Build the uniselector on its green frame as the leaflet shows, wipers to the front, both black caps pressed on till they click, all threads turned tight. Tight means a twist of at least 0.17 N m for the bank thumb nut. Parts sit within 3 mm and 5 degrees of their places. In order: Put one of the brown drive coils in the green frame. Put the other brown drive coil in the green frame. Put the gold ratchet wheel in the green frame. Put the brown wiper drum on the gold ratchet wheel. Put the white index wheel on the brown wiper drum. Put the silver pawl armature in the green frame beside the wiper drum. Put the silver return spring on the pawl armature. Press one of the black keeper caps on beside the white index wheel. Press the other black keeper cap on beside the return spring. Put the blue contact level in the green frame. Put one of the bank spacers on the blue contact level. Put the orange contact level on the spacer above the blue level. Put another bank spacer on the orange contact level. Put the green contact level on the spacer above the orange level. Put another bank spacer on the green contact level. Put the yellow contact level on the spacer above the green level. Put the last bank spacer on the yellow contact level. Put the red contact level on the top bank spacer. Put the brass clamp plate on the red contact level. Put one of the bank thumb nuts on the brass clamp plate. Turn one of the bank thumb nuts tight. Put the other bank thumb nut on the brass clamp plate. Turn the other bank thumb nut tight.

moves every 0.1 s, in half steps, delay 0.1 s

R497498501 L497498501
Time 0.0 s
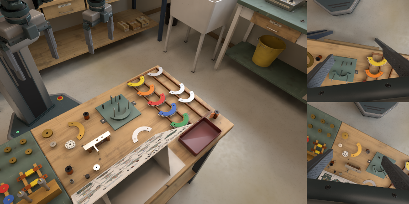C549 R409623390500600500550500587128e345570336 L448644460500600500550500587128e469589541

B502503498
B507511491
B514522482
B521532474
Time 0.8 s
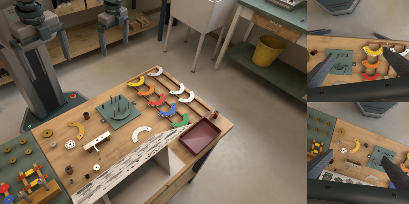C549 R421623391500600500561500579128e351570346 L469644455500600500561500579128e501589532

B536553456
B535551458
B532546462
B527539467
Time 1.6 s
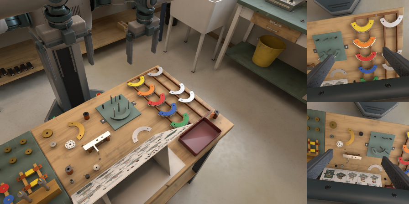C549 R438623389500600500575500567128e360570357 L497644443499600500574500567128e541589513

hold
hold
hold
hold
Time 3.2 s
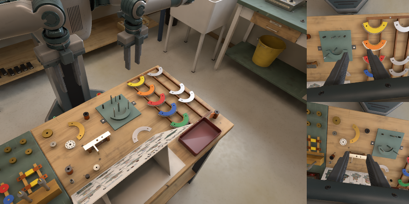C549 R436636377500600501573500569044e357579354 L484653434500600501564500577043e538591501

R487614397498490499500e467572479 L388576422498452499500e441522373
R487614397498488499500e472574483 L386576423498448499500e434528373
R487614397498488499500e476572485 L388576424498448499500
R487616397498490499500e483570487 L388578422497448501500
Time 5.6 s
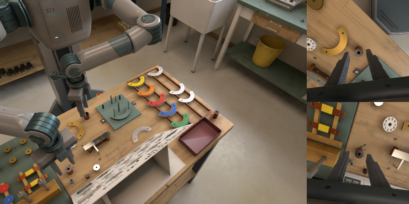C549 R431692331500600500562500579044e349612347 L434692398500600500496500600044e501610447

L502508505
L504520506
L506536507
L504544506
L503542503
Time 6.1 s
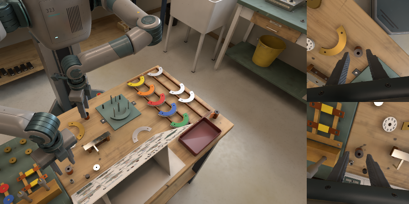C549 R432692331500600500562500579044e349612347 L435696398500600500496500600044e502613448

L501532503
hold
hold
L501500503
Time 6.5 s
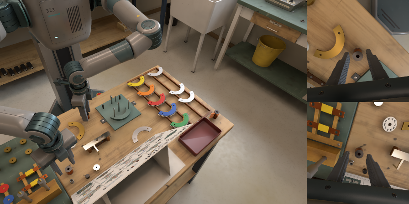C549 R432692331500600500562500579044e349612347 L435701398500600500496500600044e502616448

hold
hold
L499498502500500500473
hold
hold
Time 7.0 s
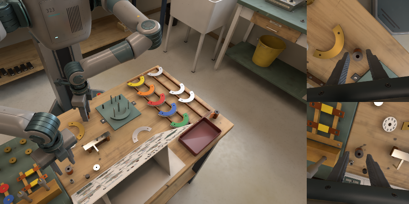C549 R432692331500600500562500579044e349612347 L435702398500600500496500600025e502616448

hold
L501490503
L501474503
L501446503
L502416505
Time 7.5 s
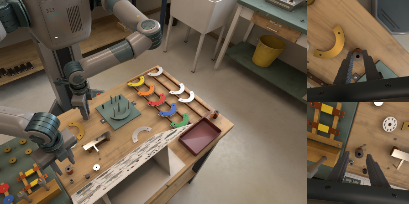C549 R432692331500600500562500579044e349612347 L435699398500600500496500600025e502614448

L520398520
L548392544
L580412573
L604440594e598458597
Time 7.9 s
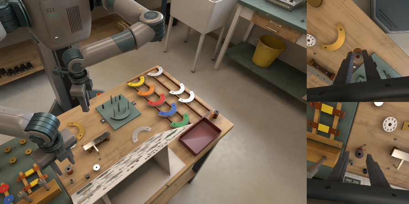C549 R431692331500600500562500579044e349612347 L439683402500600500496500600025e509604454

L618470606e604476611
L625492611
L616514606
L599534590
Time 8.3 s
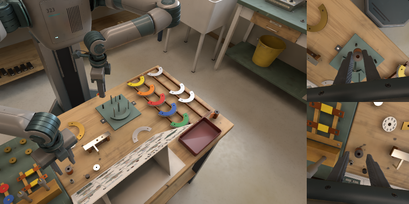C549 R432692331500600500562500579044e349612347 L459678419499600499496501600025e527601474

L571544567
L543546540
L521534518501500498500
hold
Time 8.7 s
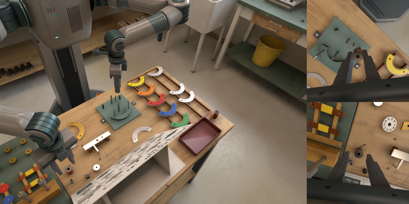C549 R432692331500600500562500579044e349612347 L470685429499600500496500600025e533606484

hold
L499500504
hold
hold
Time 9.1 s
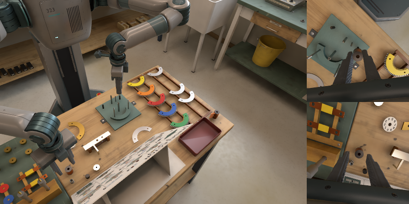C549 R431692331500600500562500579044e349612347 L470687429500600500496500600025e533607484

R500506504 L501508503
R504518506 L501518503
R504534506 L501528503
R504544506498498499500 L501530503
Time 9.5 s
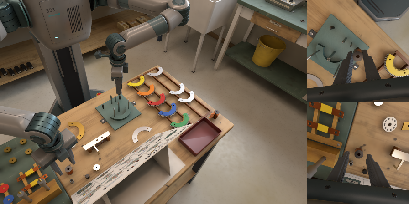C549 R432694331500600500562500579044e350613347 L471689429500600500496500600025e533608484

R502542505 L501526503
R500532504 L501522503
L501526503e499512497
R499506502 L500534504
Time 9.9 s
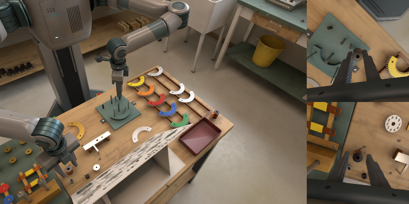C549 R432701332500600500561500579044e350617347 L471693429500600500496500600025e533611484

L499534504
L499528502
hold
hold
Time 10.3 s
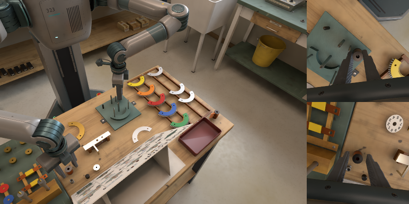C549 R432701331500600500561500579044e350617347 L471699429500600500496500600025e533614484

L499500502
hold
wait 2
R499498502500500500472 L499500502500500500510
hold
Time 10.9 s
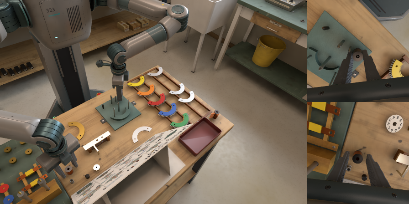C549 R432701331500600500561500579040e350617347 L471700429500600500496500600025e533614483

hold
hold
R499494502500500500492 L501496503
R499480502 L501482503
R501462503 L501466503
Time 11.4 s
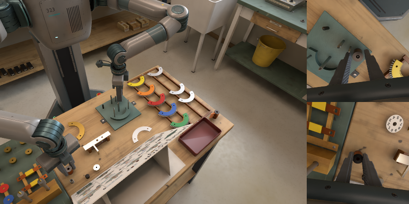C549 R432701331500600500561500579023e350616347 L471699429500600500496500600035e533614484

R502440507 L503448503
R504430518e502464501 L515438501
R511436555500502500500e508462501 L549444495499500497500
R523450594500506500500e519472501 L588458488499500497509
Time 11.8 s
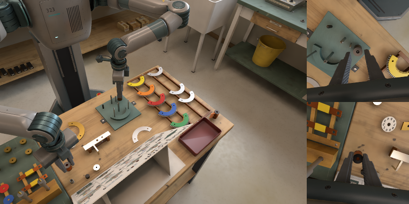C549 R433691334500600500561500579023e349611347 L473690429501600500496500600035e534608486

R533470634500508500500e532482501 L626472483500502494500
R540478656502510501500 L651478478500502494500
R539486669502510501500 L665484476500504489500
R540490673502512501500 L667490475500504489500
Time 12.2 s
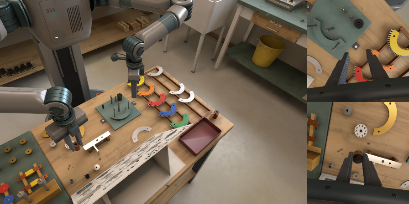C549 R439687357500600499565501576023e355608348 L496686425504600500498500600044e539606496

R540494673502512501500 L670492474500504487500e511494532
R540496673502512501500 L672492475499506487500
R540498673502512501500 L672492475499506485500
R539502670503512499500e618500527 L672494475499506485500
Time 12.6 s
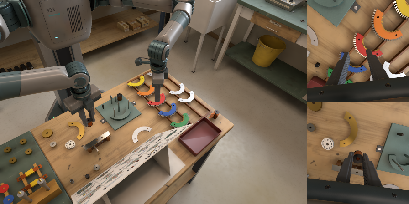C549 R445686386500600499570501571023e370607350 L525685421510600500501500600044e541605502

R535506656503510499500 L670494474499504485500
R531512633 L671494472497504484500e496502488
R521516598502504501500 L669494471497506484500e493504478
R513520562 L669496471497506484500
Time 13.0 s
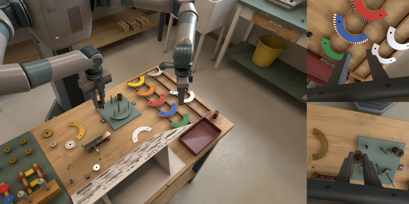C549 R451688409500600499574501568023e388607355 L554685417517599500503500600044e540605501

R503516531 L667500471499506487500
L664502472499504487500
L649506473498504489500
L628508477498502489500
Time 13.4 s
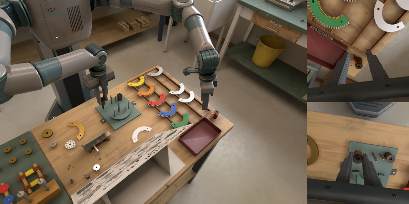C549 R452690413500600500574500567023e391609356 L578685413522598499506500600044e539608496

L591514485
L555516489
L526512493
L508506496
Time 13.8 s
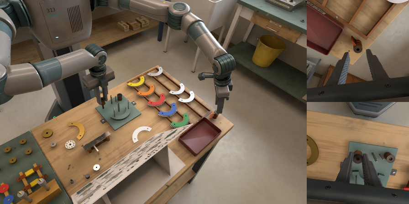C549 R452690413500600500574500567023e391609356 L594688410525597498506500600044e534613485

hold
hold
hold
hold
L496496500
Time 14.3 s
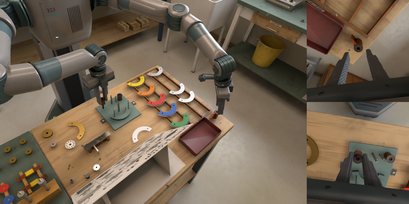C549 R452690413500600500574500567023e391609356 L595688410526597498506500600044e534613485

R496500499 L494496500
hold
hold
hold
hold
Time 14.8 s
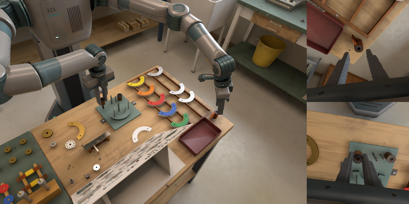C549 R452690413500600500574500567023e391609356 L594688410526597498506500600044e534613485

R498504499
R498512499
R498516499
R500520500
R500526500
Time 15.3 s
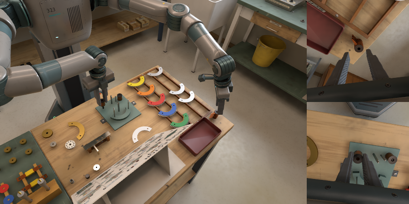C549 R452693412500600500574500567023e391611356 L594688410526597498506500600044e534613485

R500534500
R497534501
R497528501
hold
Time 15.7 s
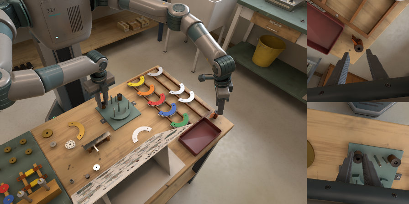C549 R452699412500600500574500567023e391615356 L594688410526597498506500600044e534613485

R497506501
hold
hold
R497500501501500498511
hold
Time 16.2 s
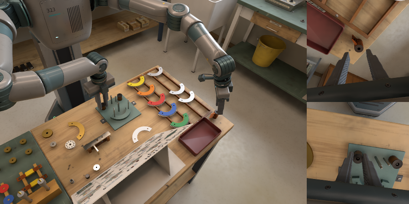C549 R452699412500600500574500567023e391615356 L594688410526597498506500600044e534613485

hold
R499498502500500500500
R499490502
R499476502
